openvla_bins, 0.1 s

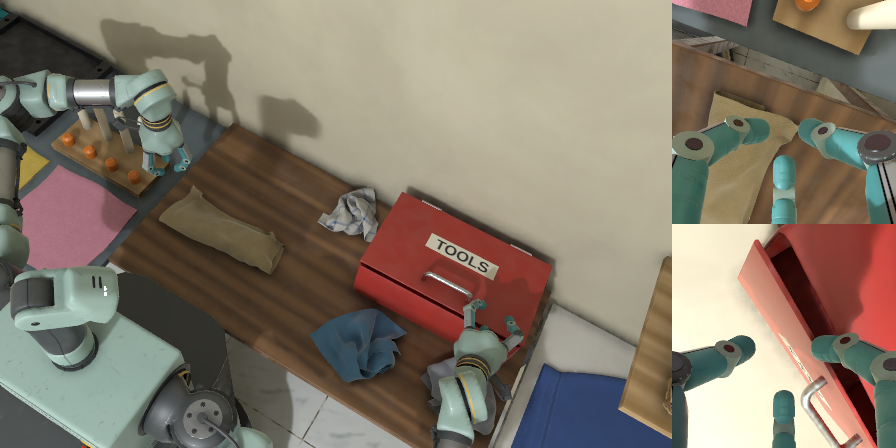R 305 189 1161, 41 -42 81, -90 -3 44, 49, tips 0 -33 146, 27 15 146, -28 16 146. L -384 -136 1347, -11 51 85, -34 -82 45, 26, tips 0 21 147, 18 -10 147, -19 -10 147. Base. Camera 1232, 10 -51 -85

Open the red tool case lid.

128 127 127 132 131 127 80 128 128 128 128 128 128 128 128 128 128 128 128 128 128 128 47 128 128 128 128 128 128 128 128 128 128 128 128
